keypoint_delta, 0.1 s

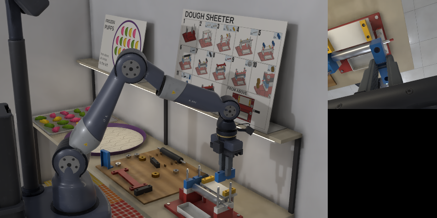R 206 660 1372, 0 100 0, 57 0 -82, 17. Base. Camera 1669, 0 31 95, 100 0 0

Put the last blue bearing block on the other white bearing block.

R501506500504499494495499507 B500500500
